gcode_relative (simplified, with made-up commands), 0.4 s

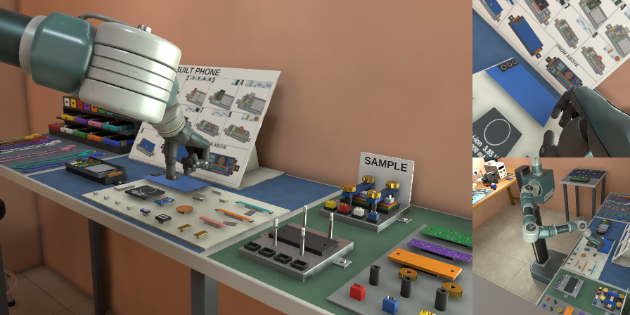R 567 -159 43, 1 1 -100, 98 21 1, 11, tips 17 28 106, 18 65 107, 6 43 74, -10 40 66, -21 39 60. Base. Camera -48 -876 332, 72 65 -25, 68 -74 1

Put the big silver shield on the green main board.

G91 G1 X3.6 Y-38.5 Z-13.8 A-0.4 B0.6 C-9.7 S10.4
